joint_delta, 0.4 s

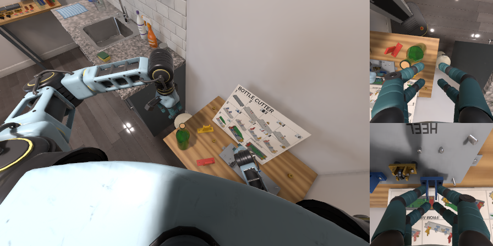R joints -23 17 -17 102 -21 -60 -22, 360 -285 67, 42 -31 -85, 59 81 0, 15, tips 19 -15 131, 19 16 131, -19 10 129, -19 -9 129. L joints 64 47 -70 124 -105 100 133, 377 138 354, 1 0 -100, 51 86 1, 26, tips 18 21 131, 19 -21 131, -19 -21 131, -19 20 131. Torso joints 945. Base. Camera 114 14 804, 44 10 -89, 22 -98 0

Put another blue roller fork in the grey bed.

R505496496485491504504485t500503499i500495499m500502501r500499500 Lt500500500i500500500m500499500r500500500 B500500500
